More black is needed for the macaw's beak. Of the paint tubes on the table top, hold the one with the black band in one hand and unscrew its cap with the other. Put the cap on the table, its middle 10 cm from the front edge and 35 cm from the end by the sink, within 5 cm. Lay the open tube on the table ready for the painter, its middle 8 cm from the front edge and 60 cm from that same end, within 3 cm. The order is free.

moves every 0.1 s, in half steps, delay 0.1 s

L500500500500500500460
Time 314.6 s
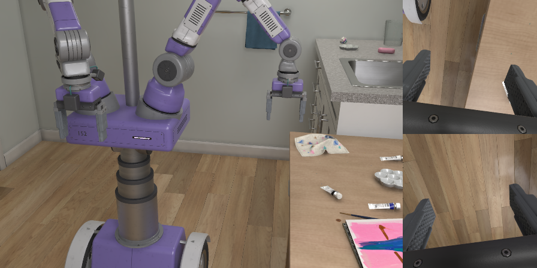C524 R426610492500600500598500481094e398525556 L569628570500600500598500480094e516517582

L504504495500498500460
L510510485500496500460
L520520470500490500500
L531532453500484500463
L541542438500480500500
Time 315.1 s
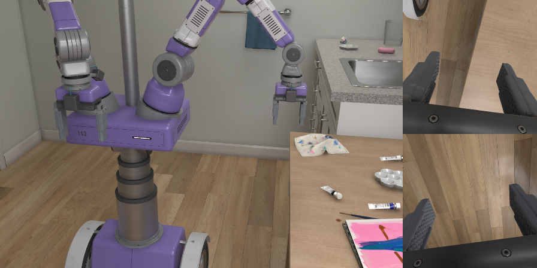C524 R426610492500600500598500481094e398525556 L572631565500600500599500486066e519519580

L548550426500476500500
L552554421500474500500
L552556421498474499500
L554554422498474499500
L554554422498474499500
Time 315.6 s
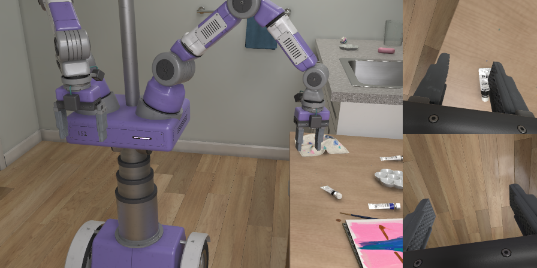C524 R426610492500600500598500481094e398525556 L587646543499600500599501512051e536538565

L548550426501476498500
L543544435501480498500
L533534450498484499500
L523522469498490499500
L513510485498494499500
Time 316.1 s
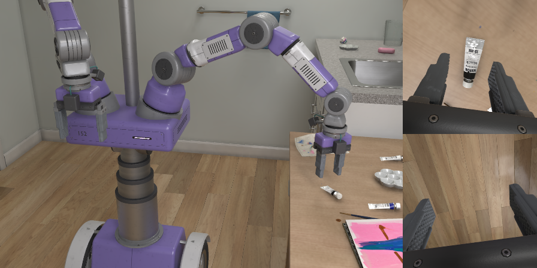C524 R426610492500600500598500481094e398525556 L596657528499600500596500528051e542553555

L505504494
hold
L500500500
L500500500500500500497
L501504496
L502514491
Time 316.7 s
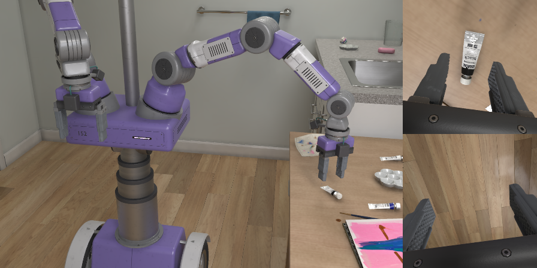C524 R426610492500600500598500481094e398525556 L598658526500600500595500530051e543556554

L506526484
L508536478500498500497
L507540482
L505534491500498500497
L503524497
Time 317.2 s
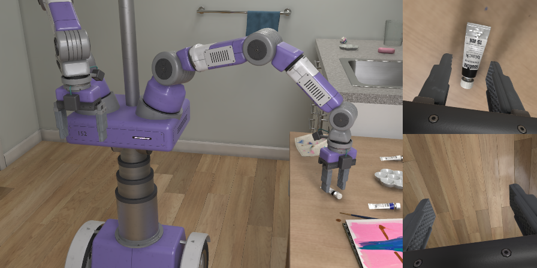C524 R426610492500600500598500481094e398525556 L599666522499600500595500531042e545564551

L501518498500500500497
L501510498
hold
L499500502500500500497
hold
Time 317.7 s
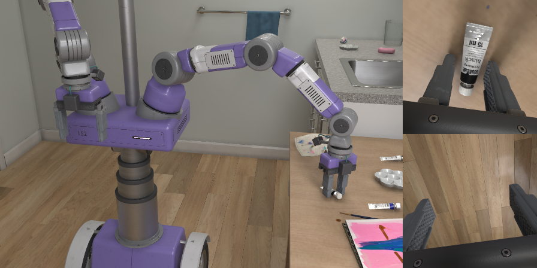C524 R426610492500600500598500481094e398525556 L599669522499600500595500531036e546568550

L500500500500500500497
hold
L500500500500500500497
hold
L500500500500500500497
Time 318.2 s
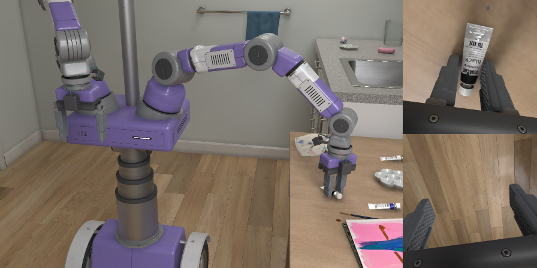C524 R426610492500600500598500481094e398525556 L599669522499600500595500531030e546567551

hold
L500500500500500500497
hold
L500500500500500500497
hold
L500500500500500500497
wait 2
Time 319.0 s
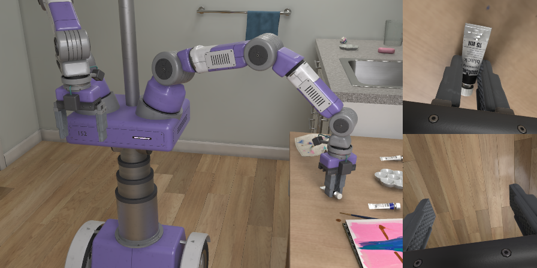C524 R426610492500600500598500481094e398525556 L599669522499600500595500531022e546567551

R516504503501510496460 L500494500
R538508508502522491460 L498484499500502500500
R568514512503540484460 L494472498500508500500
R593520517504556480500 L490464497500516503500
R611524519506566474500 L481466492499532507500
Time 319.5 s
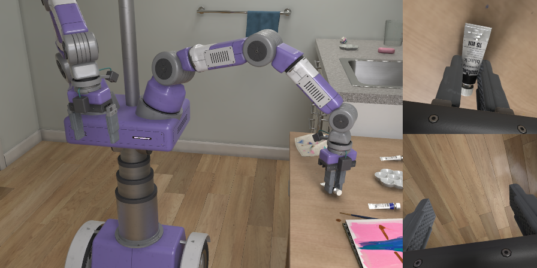C524 R437612493509600501591492459089e400526556 L598665521499600500596501527022e545565551

R623526521509572471460 L472474490498546512500
R626526520513574469467 L465480489497556513500
R626524520515572469500 L460480485496562515500
R626524520521572468500 L457482486496564515500
R627524522525572466500 L459484487493562515500
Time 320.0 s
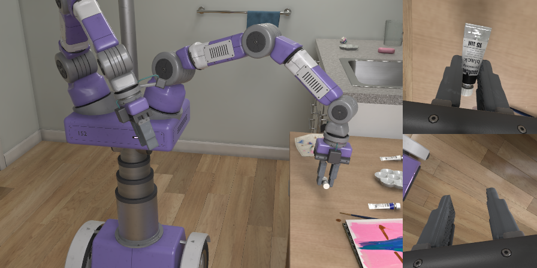C524 R470619499535594497541482411035e412528556 L589658518488599501597512479022e544560553

R628524520529570464500 L459484487492564516500
R627524522534568465500 L460482485489564517500
R626522520536564465500 L460482485487562515500
R623522521539560465500 L459482487487560515500
R626520520544558466500 L459482487484562516500
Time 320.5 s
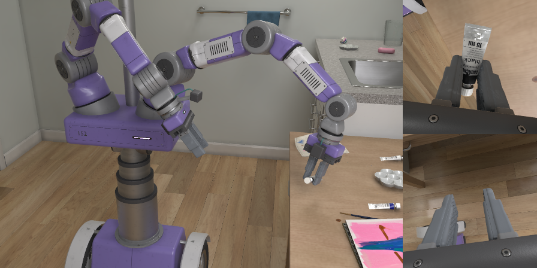C524 R508626506562578494472515405034e426539552 L577653514473596503561519423022e544558555

R626520520548558464500 L460482485483562517500
R624520522548554464500 L460484485480560518500
R615522517546546466500 L459484487480558518500
R604524513538536472500 L462484489479556516500
R589526506528528479500 L468486489480550515500
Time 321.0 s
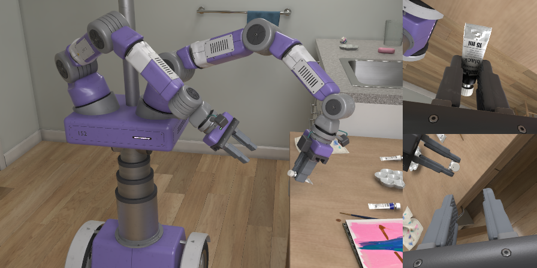C524 R537632511578562492447559439034e436553548 L567649511461592504512510401022e545558556

R570524500516516487500 L475488492485536511500
R551524495 L484492494492522506500
R534518494
R520512498 L498500499499502502500
R510504498
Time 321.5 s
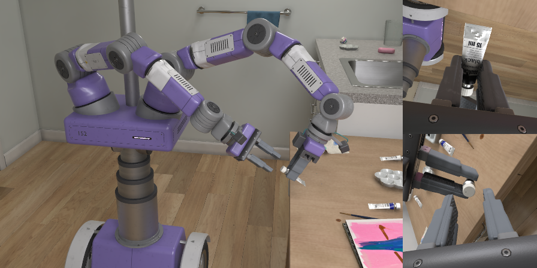C524 R552638510582557490446568451034e447568550 L562647509456590506487500401022e545559556

hold
R500500500
hold
R500500500501500498491
R504502498
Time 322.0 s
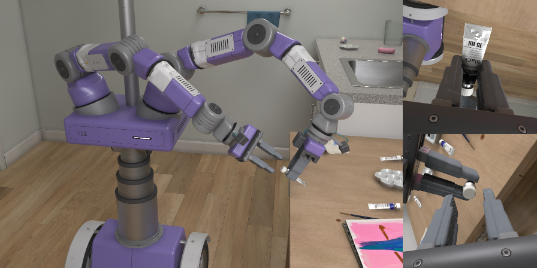C524 R553639510582557490446568451034e448569551 L562647509456590505487500401022e545559556

R510508498
R518512497
R524514496
R520512498
R513510497
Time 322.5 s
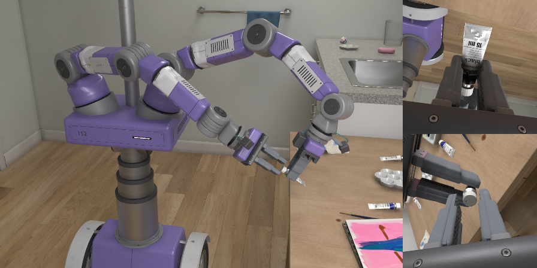C524 R557641510582556490447569451025e452575553 L562647509456590505488500401022e545559556

R507504498
R503502500
hold
R500500500500502500475
hold
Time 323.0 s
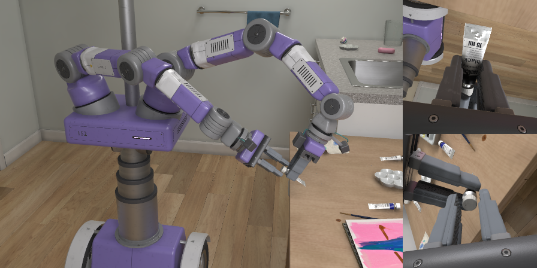C524 R558642510582556490447569451025e454578554 L562647509456590505488500401022e545559556

hold
hold
hold
hold
R500500500476482504500
R500500500450464508500
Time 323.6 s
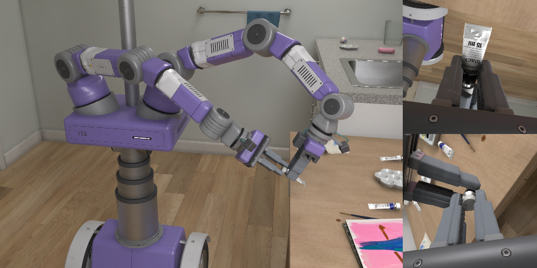C524 R558642510582556489447568449016e454578554 L562647509456590506487500401022e545559556

R500500500428452508500
R500500500414442510500
R500500500410436512500
R500500500407436512500
R500500500407436512500
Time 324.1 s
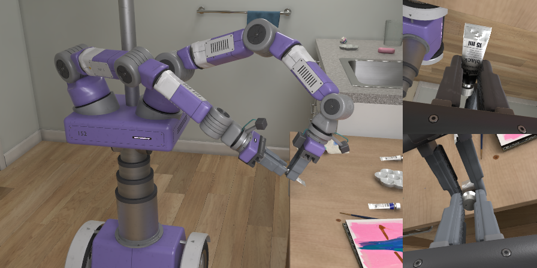C524 R558642509582557490484504401016e452579552 L562647509456590505488500401022e545559556

R497500500407436512500
R498500499407434512500
R500500500407434512500
R500500500407436512500
R499502502407436512500
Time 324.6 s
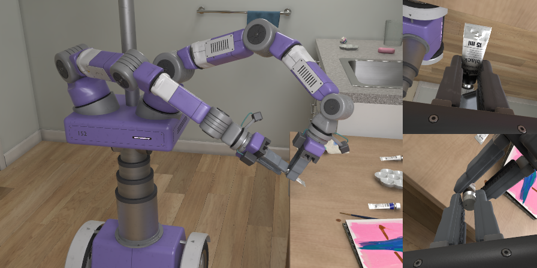C524 R558642509582556490541429443016e449580549 L562647509456589505488500401022e545559556

R499502502407436512500
R500502500407436512500
R498500499407436512500
R498500499407436512500
R498500499407438512500
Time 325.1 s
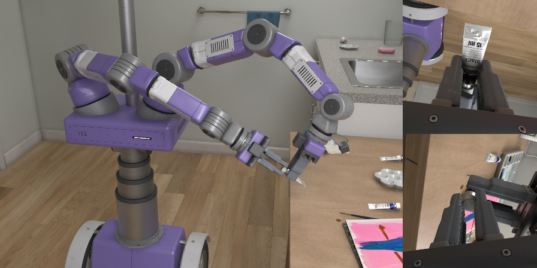C524 R558642510582556490552433553016e446583546 L562647509456589505487500401022e545559556

R500500500407438512500
R500500500407436512500
R498500499407436512500
R498500499406436511500
R500500500406436511500
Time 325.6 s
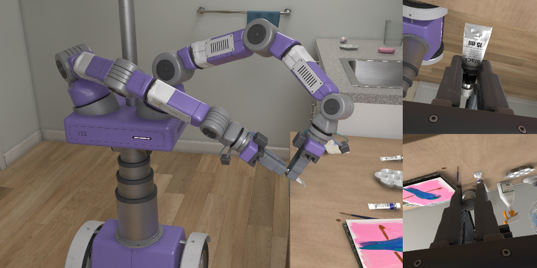C524 R558642510582556490504512599016e444586544 L562647509456589505487500401022e545559556

R500500500407436512500
R500500500406438513500
R498500499407438512500
R498500499407436512500
R500500500407436512500
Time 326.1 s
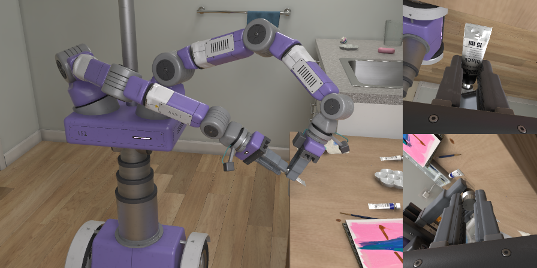C524 R558642510582557490455574551016e443588543 L562647509456589505487500401022e545559556

R500500500407436512500
R500500500407436512500
R500500500410436512500
R500500500423446509500
R500500500441458506510
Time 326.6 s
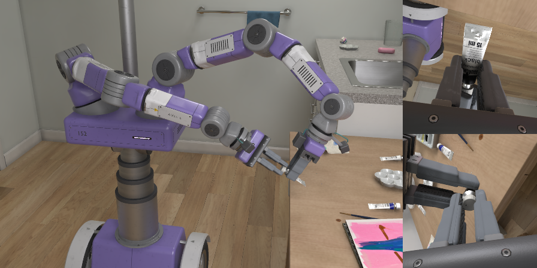C524 R558642510582557490446568451016e442592542 L562647509456590505488500401022e545559556

R500500500466476503500
hold
hold
hold
hold
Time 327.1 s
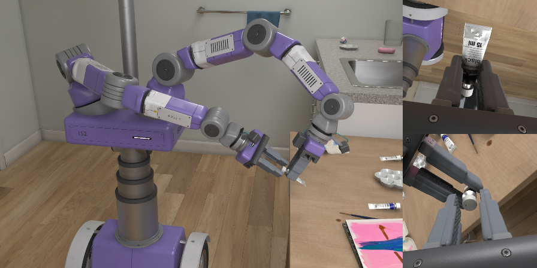C524 R558642510582556490454555430026e441593541 L562647509456590506488500401022e545559556

R500498500504502501500
R500498500523516498500
R500500500543530494500
R500500500563544492500
R500500500579556490500
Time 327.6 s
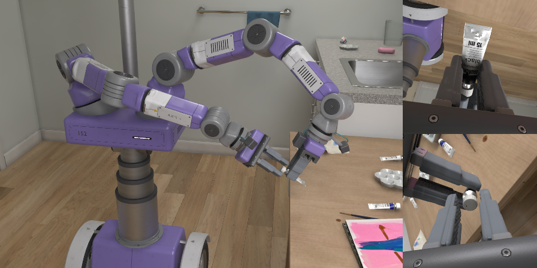C524 R558642510582557490446570453026e441593542 L562647509456590505488500401022e545559556

R499500502584560489500
R499500502586558490500
R500500500587558489500
R498500499587560489500
R498498499586560490500
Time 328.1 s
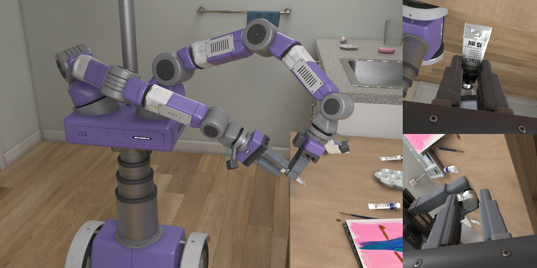C524 R558642510582556490454576547026e442589542 L562647509456590506488500401022e545559556

R500498500586560490500
R499500502586560490500
R499500502584558489500
R500500500585558487500
R500500500587560489500
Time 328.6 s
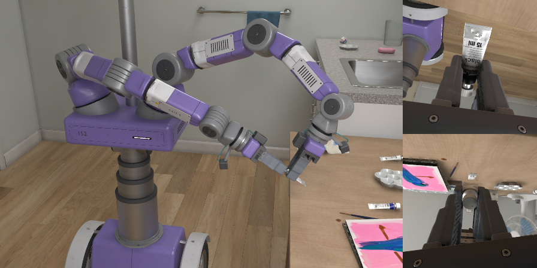C524 R557642510582556490503513599026e444585544 L562647509456590506488500401022e545559556

R498498499586560490500
R500500500586558490500
R500500500586558490500
R500500500583558491500
R499498502570550490500
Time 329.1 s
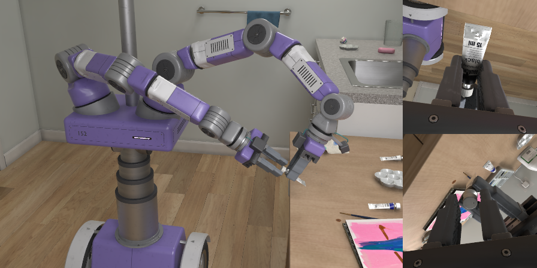C524 R557642509582557490550439561026e446582545 L562647509456590506488500401022e545559556

R499500502553538492474
R498500499529520496500
R500500500511506499500
hold
hold
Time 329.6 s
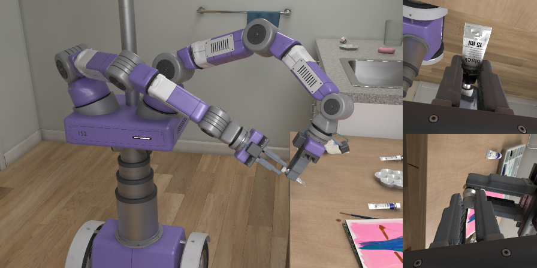C524 R557641509582557490557422524017e446580546 L562647509456590506488500401022e545559556

hold
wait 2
R500502500477486502500
R500502500454468506500
R500502500436454509500
R500500500421446510500
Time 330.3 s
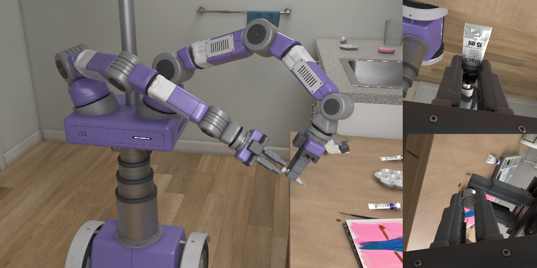C524 R557641510582556490553432551016e446581546 L562647509456590505488500401022e545559556

R500500500416442511500
R500500500413440511500
R500502500413440511500
R500502500416442511500
R500502500416442511500
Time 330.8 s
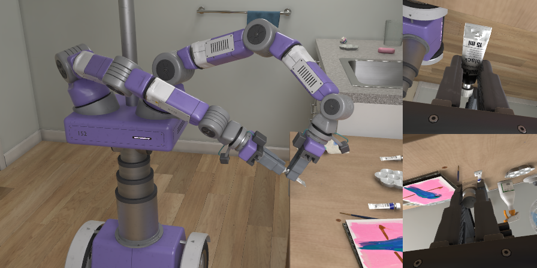C524 R557641510582556490511502599016e444584544 L562647509456590505488500401022e545559556

R500500500413442511500
R500500500413442511500
R500500500416440511500
R501502498416440511500
R501502498414442510500
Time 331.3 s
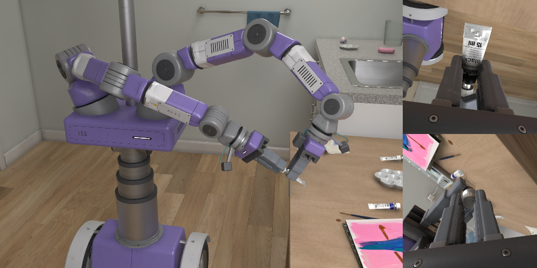C524 R557641510582557490459570559016e442587542 L562647509456590505488500401022e545559556

R498500499413442511500
R497500500413440511500
R498498499413440511500
R500498500417444509500
R499498502430452510500
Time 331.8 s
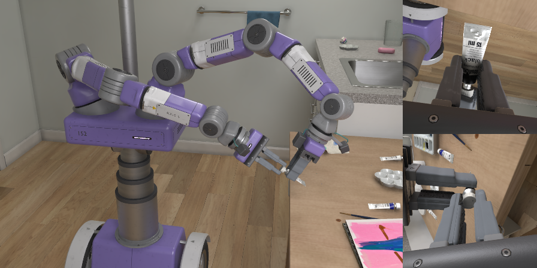C524 R557641510582557490444575464016e440590541 L562647509456590505488500401022e545559556

R497498500445462507500
R498498499469478503500
R500500500
hold
hold
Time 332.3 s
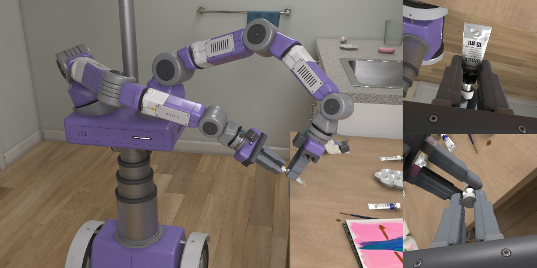C524 R556641510582556490453555430016e439591540 L562647509456590506488500401022e545559556

R494496501
R490492502500500497500
R477488512496496489500e458484473
R466486526493492476500 L501502498501500498500
R458484538492488465500 L509508492499500492500
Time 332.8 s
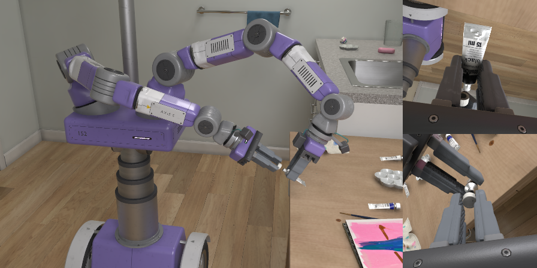C524 R553639511585551490458556428016e435589537 L562647509456590506488500401022e545559556

R453488547493484458500e456456482 L517516486499500486500
R448488551490482453500e445504475 L525528479498500480500
R440486557487482443500 L536542465496498471500
R435484563487480437500 L547550456495498462500
R435480566485478436500 L552554455496498458500
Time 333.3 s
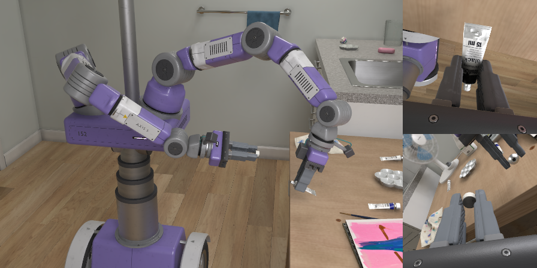C524 R538636525600509501495559419016e420585530 L569654503474597503488500401022e544561553

R443482560487480443500 L549552460496498461500
R457488543492486460500 L534544471496498471500
R474492525495492475500 L521534484497500482500
L509526492
R500500503498500496500 L503520497
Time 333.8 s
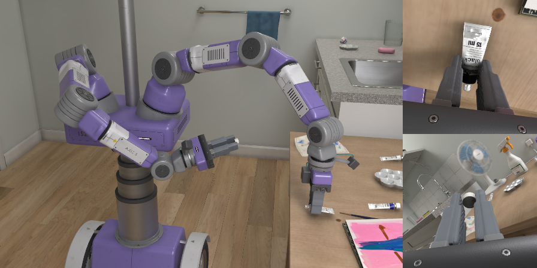C524 R526632537595472514527547416016e412601529 L579667495500600500489500401022e542567545

L500516500
L500510503
hold
L500500500
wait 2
L500500500500500500516
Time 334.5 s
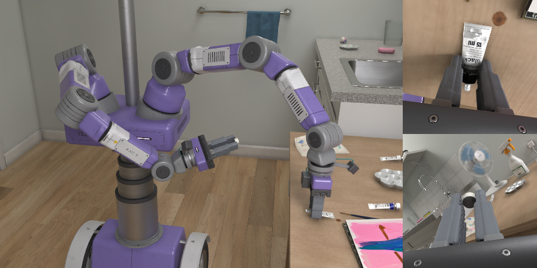C524 R527632537595471514527547416016e413602529 L579669495500600500489500401022e542568544

hold
hold
hold
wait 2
L500498500
L500492500
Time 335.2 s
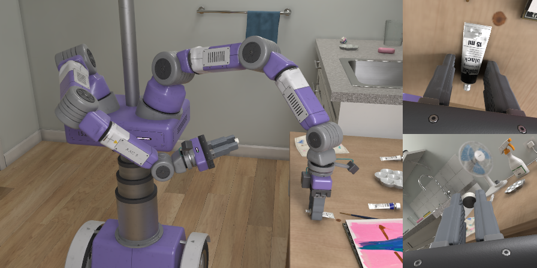C524 R527632537595471514527547416016e413602529 L579669495500600500489500401038e542568544

L497482500499500502500
L492470506501498506500
L485460519501496514497
L472452534503492528500
L457450550503486541500
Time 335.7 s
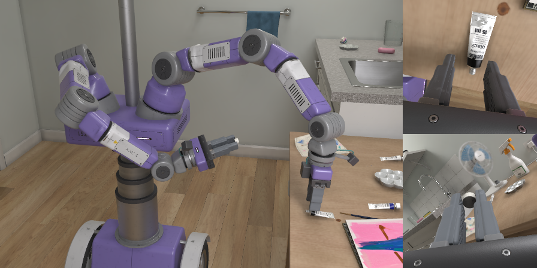C524 R527632537595471514527547416016e413602529 L575660499489599501493500400038e543563549

L442450564504484552500
L436448572506482559500
L432446573505482563500
L432444573505482563500
L433442575506480565500
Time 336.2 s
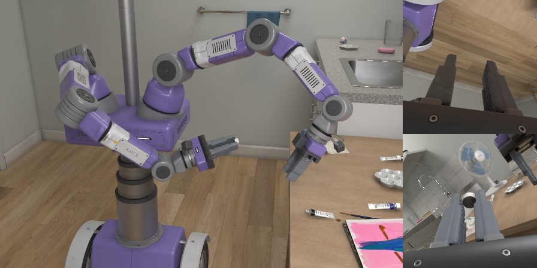C524 R527632537595471514527547416016e413602529 L560647515445584499507503400035e547559560

L435440576505480566500
L437440573503482565500
L440444567503484559500
L443456554503486549500
L447472536504490537500
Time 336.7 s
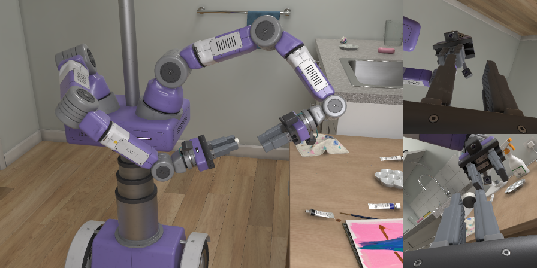C524 R527632537595471514527547416016e413602529 L543632534410542489519515403035e551558574

L455488517503494521500
L462500505502498510500
L474504500
L486504499
hold
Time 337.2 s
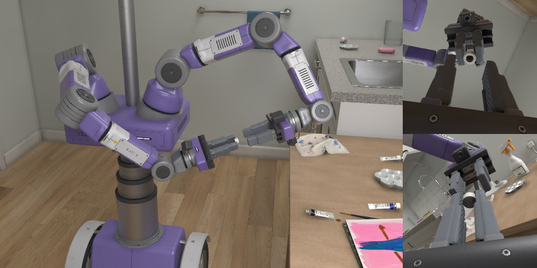C524 R527632537595471514527547416016e413602529 L533630538405529486520519404035e551557578

hold
hold
L496502499500498500494
L488504498
L481506498
L478506498500502500497
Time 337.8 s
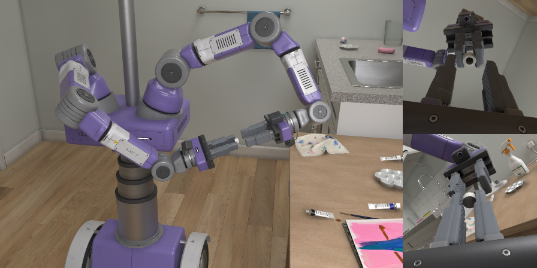C524 R527632537595471514527547416016e413602529 L532630537405529485521519404030e551556578

L481506498
L484506497500500500500
L488504498
L493502499
hold
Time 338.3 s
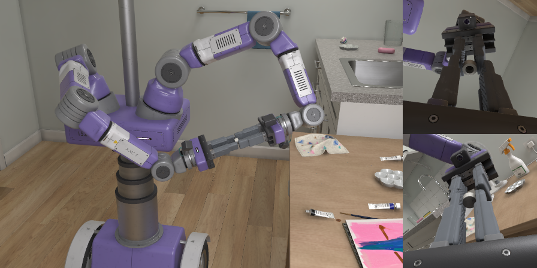C524 R527632537595471514527547416016e413602529 L527632537405529486520519404027e551555578

hold
L500500500500500500494
hold
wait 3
L500500500500500500494
hold
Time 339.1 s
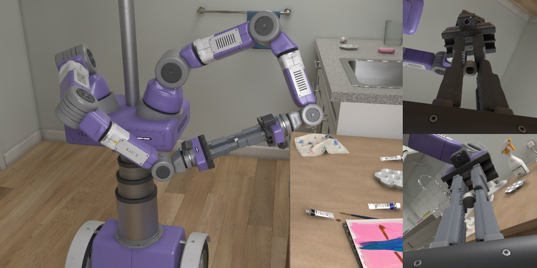C524 R527632537595471514527547416016e412602529 L526632537405529486520519404021e551555578

L500500500500500500494
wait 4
R500500500500500500518
hold
hold
hold
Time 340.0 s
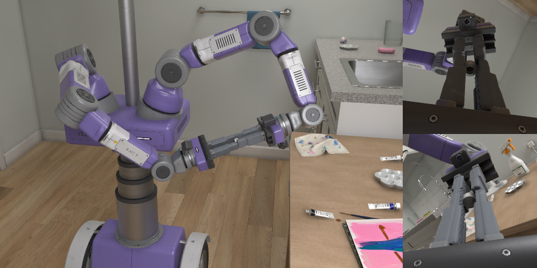C524 R527632537595471514527547416017e413602529 L526632537405529486520519404017e551555578

hold
hold
L504498501
L510496500
L525500505501500496500
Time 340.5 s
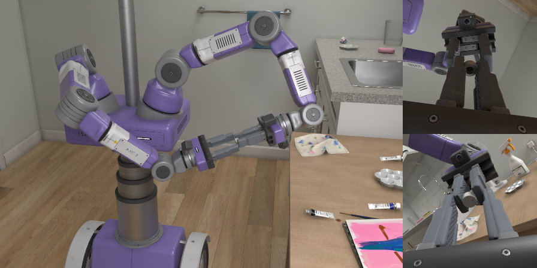C524 R527632537595471514527547416034e413602529 L527632537405529486520519404017e551555578

L545506511500502487500
L568518518499506473500
L587536523497510459500
L599550527499514448500
L608556529500514440500
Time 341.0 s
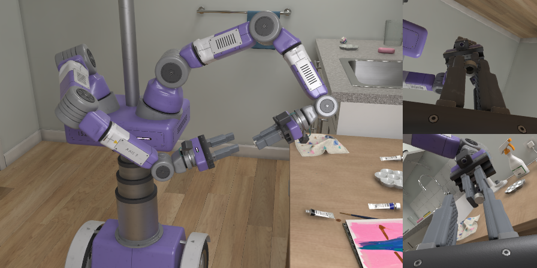C524 R527632537595471514527547416034e412602529 L547639542417555491518513403017e551555578

L614558529499514435500
L615558530499514435500
L620558531499516432500
L625558530499516432500
L619554528499514435500
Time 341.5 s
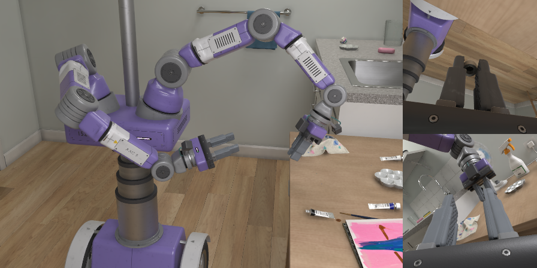C524 R527632537595471514527547416034e413602529 L579654550463593499509503400017e549553577

L606550525498514439500
L583542519498512452500
L555536512500506469500
L529532506500502484500
L509528502499502494500
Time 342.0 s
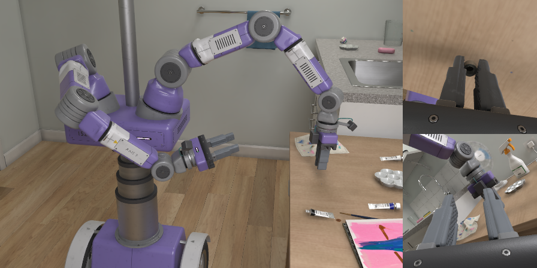C524 R527632537595471514527547416034e413602529 L598665555498600500502500400017e550554577

L502522501500502497500
L499514502
L500506500
hold
hold
